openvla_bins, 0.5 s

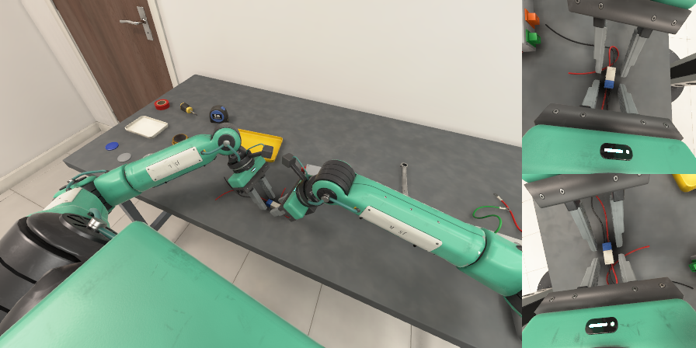R 51 91 627, -46 36 81, 53 -62 58, 36. L 15 74 642, 49 78 39, -54 62 -57, 36. Camera 1337, 0 -68 -73

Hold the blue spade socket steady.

124 124 128 127 129 128 19 128 127 127 128 128 128 22
